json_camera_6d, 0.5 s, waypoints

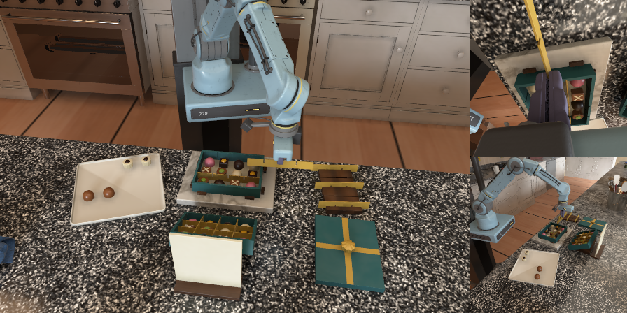R 116 4 1007, 0 76 65, -9 64 -76, 1. Base. Camera 761, 0 -76 -65
{"arm": {"position": [0.116, 0.004, 1.007], "rotation": [0.996, 0.060, -0.066, -0.089, 0.643, -0.761], "gripper": 0.001}, "base": [0.000, 0.000, 0.000]}

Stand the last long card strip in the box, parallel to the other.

{"arm": {"position": [0.010, -0.013, 1.033], "rotation": [0.993, 0.081, -0.092, -0.122, 0.642, -0.757], "gripper": 0.000}, "base": [0.000, 0.000, 0.000]}
